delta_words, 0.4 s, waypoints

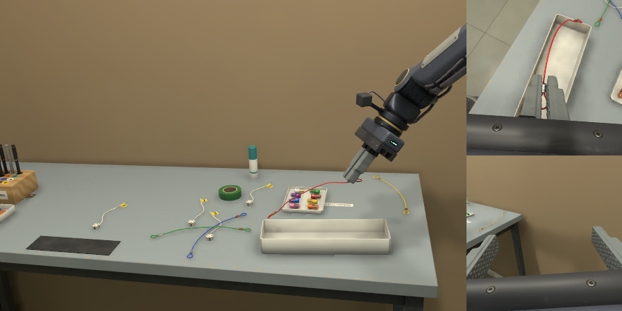R 827 425 881, -34 7 94, 94 -4 34, 110. L 216 468 1049, -61 78 -10, -17 0 99, 5. Base. Camera 641, -3 36 93, 100 7 0

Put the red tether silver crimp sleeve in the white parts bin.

R right 0 L right 22 down 97 near 3 tipright 1 close 5 B500500500
